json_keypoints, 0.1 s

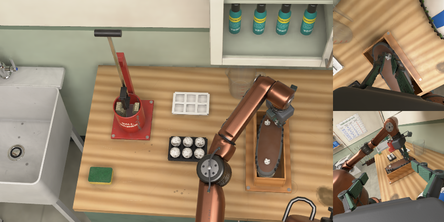R 582 -263 331, 16 94 -30, 97 -21 -15, 138. L 758 -7 144, 16 -7 -99, -78 -62 -8, 21. Camera -155 210 1872, 47 11 -87, 8 -99 -9
{"right": {"points": [563.7, -376.3, 366.9, 506.0, -246.9, 343.0, 658.8, -279.5, 319.5]}, "left": {"points": [739.2, 1.4, 262.4, 742.0, -19.4, 142.5, 773.8, 6.1, 145.8]}}

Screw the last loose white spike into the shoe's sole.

{"right": {"points": [563.1, -376.3, 367.2, 505.3, -247.0, 343.2, 658.1, -279.5, 319.9]}, "left": {"points": [756.9, 1.4, 257.3, 753.6, -12.8, 137.8, 769.3, -0.4, 137.6]}}
